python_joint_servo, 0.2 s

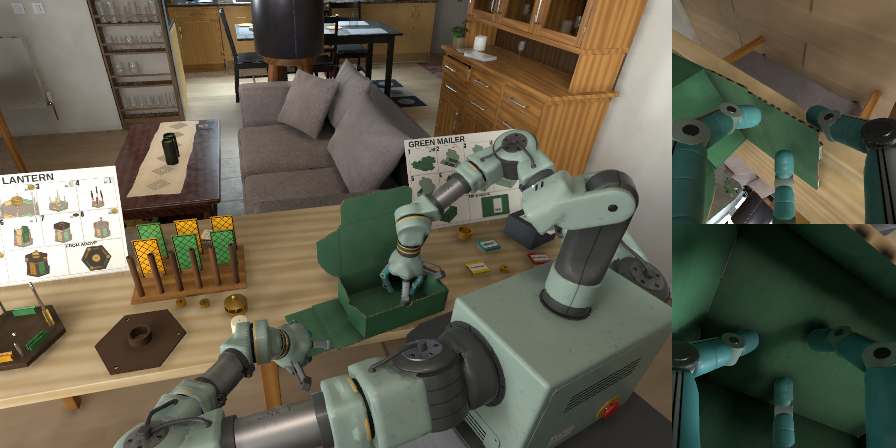R joints 110 13 -124 107 -96 66 158, 439 -35 816, 1 0 -100, 2 100 0, 48, tips 0 -32 145, 27 15 145, -29 16 145. L joints 63 83 -84 129 -96 39 142, 385 249 815, 31 -63 -71, -32 63 -71, 44, tips 0 30 147, 26 -15 147, -26 -15 147. Torso joints 266. Base. Camera -227 502 1605, 74 -37 -56, -44 -90 1
right.servo_j([1.922, 0.219, -2.170, 1.875, -1.678, 1.154, 2.765])
right.gripper.move(0.048)
right.move_thumb(0.000, -0.032, 0.145)
right.move_index(0.027, 0.015, 0.145)
right.move_middle(-0.029, 0.016, 0.145)
left.servo_j([1.102, 1.445, -1.472, 2.250, -1.683, 0.683, 2.484])
left.gripper.move(0.044)
left.move_thumb(0.000, 0.030, 0.147)
left.move_index(0.026, -0.015, 0.147)
left.move_middle(-0.026, -0.015, 0.147)
torso.move(0.266)
base.move(0.000, 0.000, 0.000)

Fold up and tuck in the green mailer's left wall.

right.servo_j([1.904, 0.228, -2.179, 1.881, -1.696, 1.132, 2.776])
right.gripper.move(0.056)
right.move_thumb(0.000, -0.037, 0.147)
right.move_index(0.031, 0.018, 0.146)
right.move_middle(-0.032, 0.018, 0.146)
left.servo_j([1.130, 1.429, -1.451, 2.242, -1.660, 0.731, 2.461])
left.gripper.move(0.045)
left.move_index(0.027, -0.015, 0.147)
